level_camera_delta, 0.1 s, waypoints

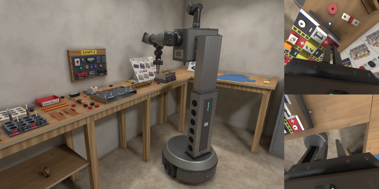R 516 288 2124, 0 100 0, 64 0 77, 27. L 184 343 2004, 0 100 0, -98 0 19, 9. Base. Camera 1321, 0 30 95, 100 0 0

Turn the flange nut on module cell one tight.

R500500500500499500500 L501500500500555500491 B500500500
